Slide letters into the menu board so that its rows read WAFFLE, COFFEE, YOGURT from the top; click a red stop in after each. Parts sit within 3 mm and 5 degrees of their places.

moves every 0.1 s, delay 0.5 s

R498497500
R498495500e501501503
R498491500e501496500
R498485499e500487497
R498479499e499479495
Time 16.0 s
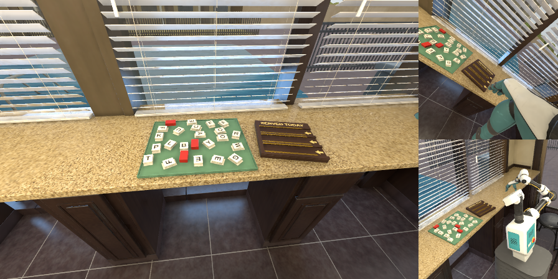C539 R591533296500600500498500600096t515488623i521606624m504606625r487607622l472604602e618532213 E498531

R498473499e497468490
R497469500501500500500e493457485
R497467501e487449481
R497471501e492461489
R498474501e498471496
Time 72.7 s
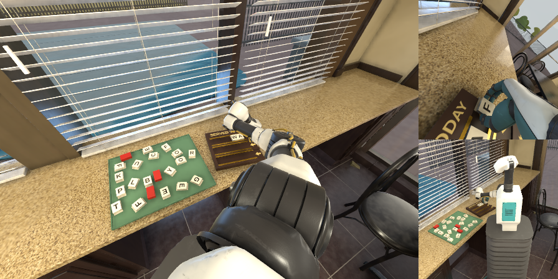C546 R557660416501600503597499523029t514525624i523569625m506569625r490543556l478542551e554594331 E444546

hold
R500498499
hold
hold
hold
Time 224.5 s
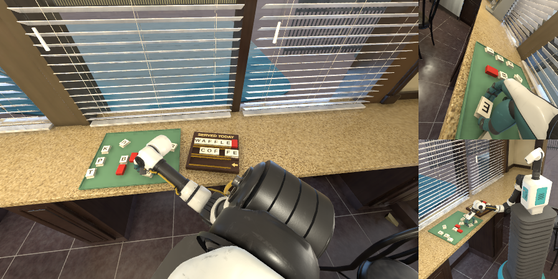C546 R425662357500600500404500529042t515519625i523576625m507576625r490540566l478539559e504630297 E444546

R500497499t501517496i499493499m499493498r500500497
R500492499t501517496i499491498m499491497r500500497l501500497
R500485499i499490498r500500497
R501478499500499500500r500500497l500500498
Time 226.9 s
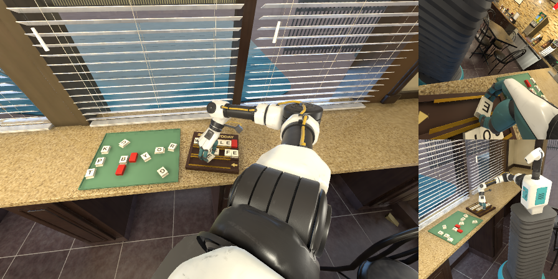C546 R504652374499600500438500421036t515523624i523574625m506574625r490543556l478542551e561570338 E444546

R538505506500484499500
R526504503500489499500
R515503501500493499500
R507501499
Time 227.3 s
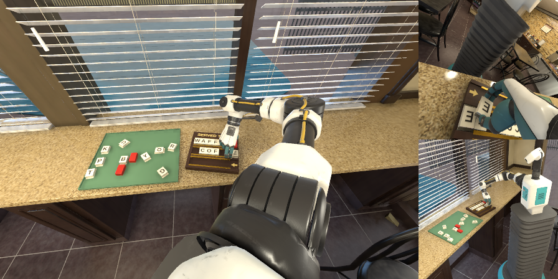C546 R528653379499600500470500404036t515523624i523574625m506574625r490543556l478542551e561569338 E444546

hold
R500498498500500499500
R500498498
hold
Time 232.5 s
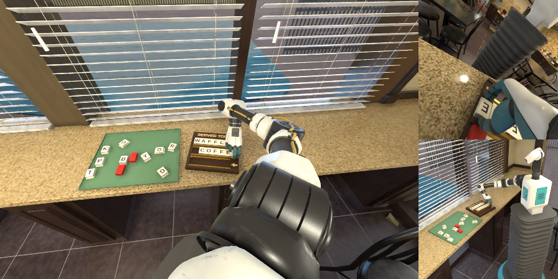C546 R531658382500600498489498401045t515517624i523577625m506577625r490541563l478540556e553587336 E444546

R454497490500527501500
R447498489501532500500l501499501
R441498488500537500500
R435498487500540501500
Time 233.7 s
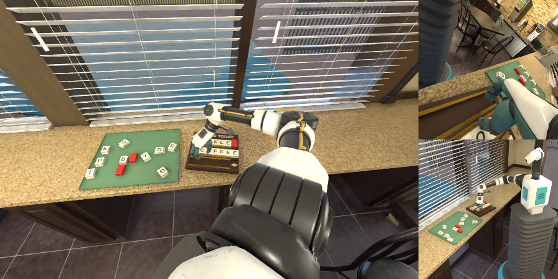C546 R483653374500600499410500457045t515517624i523577625m506577625r490540566l479539559e559582335 E444546

R443499490501534500500
R443499490501534500500
R444499489501534499500
R443499489501535499500
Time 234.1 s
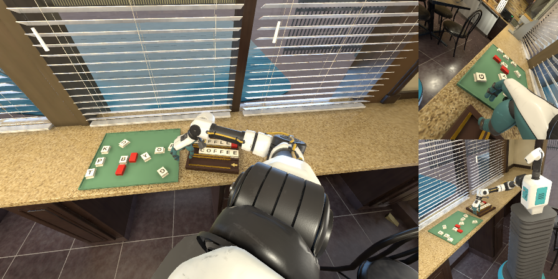C546 R462653370499600499400499502045t515517624i523577625m506577625r490540566l479539559e549606324 E444546

R441499488501537499500
R438499487500539499500
R437498486500539499500
R438498487501537499500
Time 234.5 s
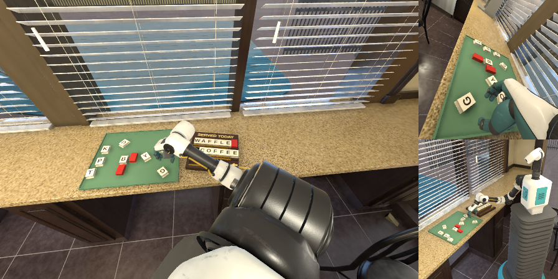C546 R441653367498600500411499545045t515517624i523577625m506577625r490540566l479539559e518627305 E444546

R444500488501533498500
R451502489501529499500
R461503491501524500500
R470504492501519500500
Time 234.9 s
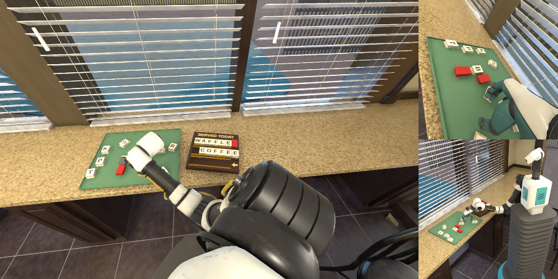C546 R419653363499600499443500582045t515517624i523577625m506577625r490540566l479539559e484626289 E444546

R480503494501513500500
R489502496500507500500
hold
hold
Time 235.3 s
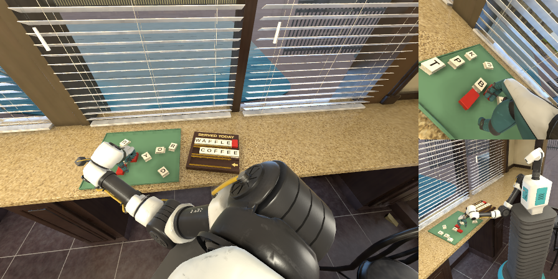C546 R398654360500600500482500598045t515517624i523577625m506577625r490540566l479539559e464614287 E444546

hold
hold
hold
hold
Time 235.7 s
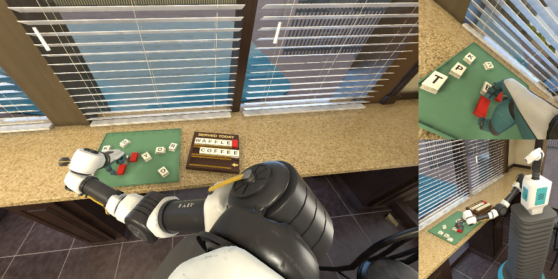C546 R391656358500600500498500600045t515517624i523577625m506577625r490540566l479539559e459608289 E444546

R500499499
hold
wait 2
R501498496498500500500
R502498493496500500500
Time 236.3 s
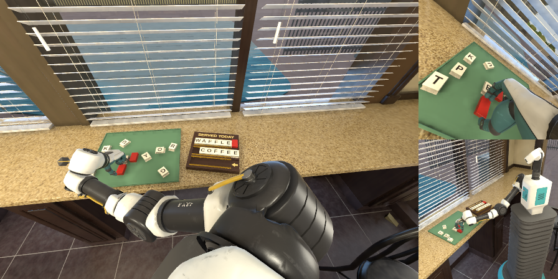C546 R391656359500600500498500600045t515517624i523577625m506577625r490540566l479539559e459608289 E444546

R502500490493500500500
R502502489492500500500
R502502491493500500500
R502502494
R501502497
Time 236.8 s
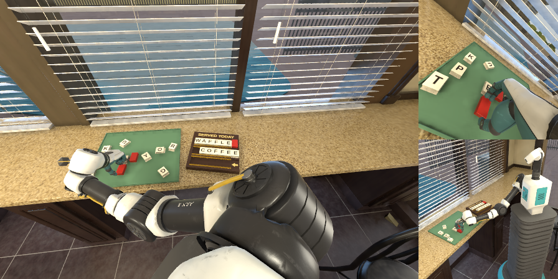C546 R391656358500600499498501600045t515517624i523577625m506577625r490540566l479539559e459608288 E444546

R500502498
R500502497499500500500i501500500
hold
R499502494
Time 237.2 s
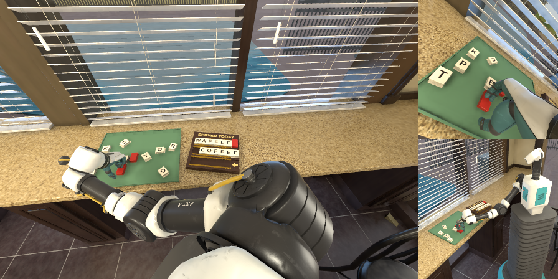C546 R392657355500599489498511599045t515517624i523577625m506577625r490540566l479539559e459608289 E444546

R498502491
R497502489
R498502490
hold
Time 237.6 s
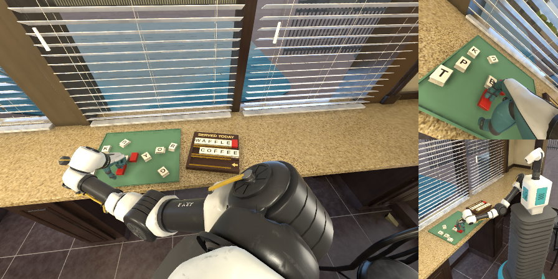C546 R391658355500599489498511599044t515517624i523577625m506577625r490540566l479539559e458608289 E444546

R500501496
R500499497
R500497498500500500500
R499494503503500500500
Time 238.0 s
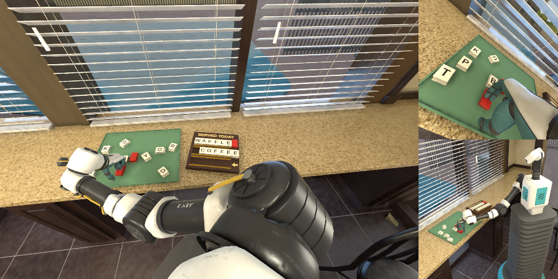C546 R390658352500599489498511599044t515517624i524577625m506577625r490540566l479539559e458608287 E444546

R498493508507501500500
R498493511509501500500
R498497510508501500500
R499498507505500500500
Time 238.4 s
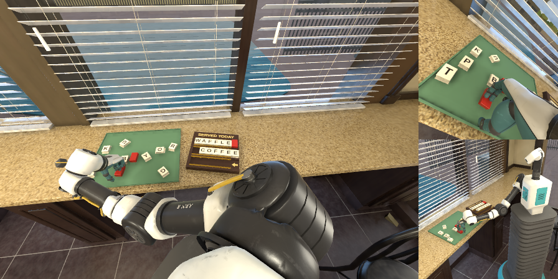C546 R390658351500599489498511599044t515517624i524577625m506577625r490540566l479539559e458608287 E444546

R500498502503500500500
hold
hold
hold
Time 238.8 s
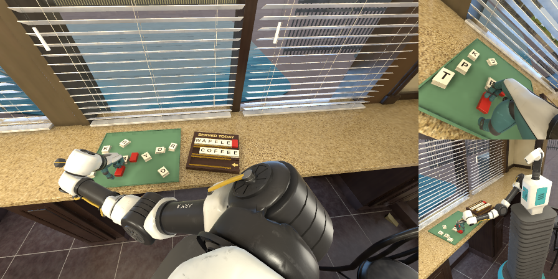C546 R390656355500600497499503600044t515517624i524577625m506577625r490540566l479539559e458607287 E444546

R501499501t500492500i500508500m500508500
R502499503
R503498506499501500500
R503498506
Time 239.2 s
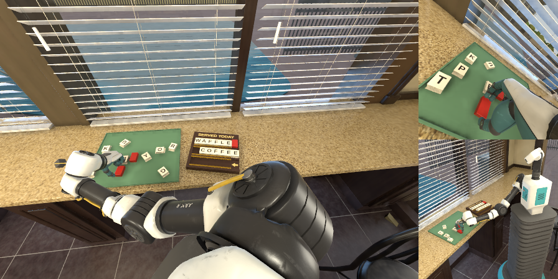C546 R390656357500600501499499600044t515517624i524577625m506577625r490540566l479539559e458607287 E444546

R503499505
R502501501
R500504499
R500506498
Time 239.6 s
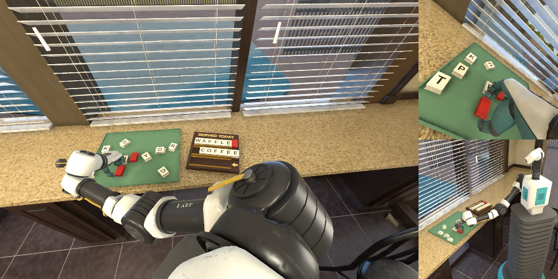C546 R390656358500600501499499600058t515511624i524584625m506584625r490540566l479539559e458607288 E444546

R500507499
R501507499
R500506499
R500503499
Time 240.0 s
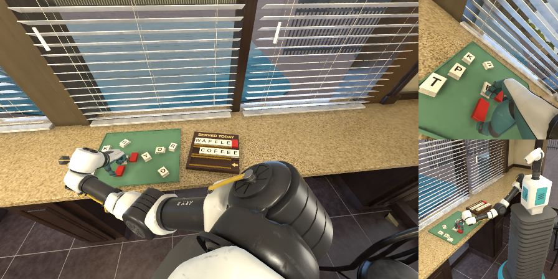C546 R391657359500600500500500600060t514510624i524585625m506585625r490540566l479539559e458607289 E444546

R500501499
hold
hold
hold
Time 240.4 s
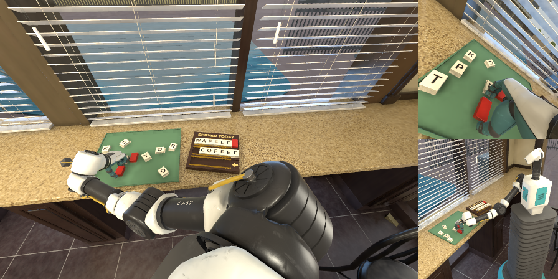C546 R391660359500600500500500600060t514510624i524585625m506585625r490540566l479539559e458607290 E444546

Rt501512500i500488500m500488500
hold
Rt500504500i499499500m500499500
Rt501510499i499499500m500499499r500500498l500500499
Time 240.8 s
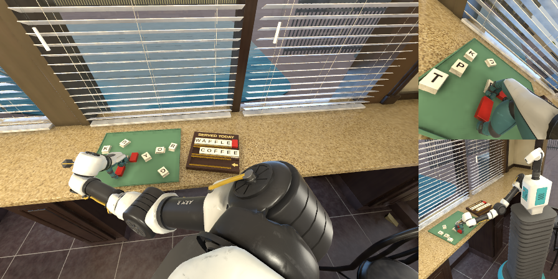C546 R391661359500600500500500600060t514510624i524585625m506585625r490540566l479539559e458607290 E444546

Rt501518497i499495499m500495498r500500497l500500497
Rt501521496i499490498m500491497r500500497
R501494498t501519496r500500497l501501497
R501488498t501520496i499488498m499489497r500500497
R501481498r500500497l501501498
